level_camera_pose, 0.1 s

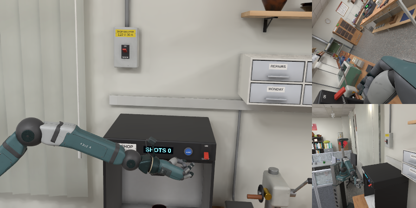R 146 499 1190, 75 1 66, 59 42 -68, 0, tips 21 44 81, 17 48 124, 6 44 74. Camera 1814, 1 22 98, 100 -2 0
R537625548575501566559542432000t500500500i500500500m500500500

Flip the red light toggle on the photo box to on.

R542626549
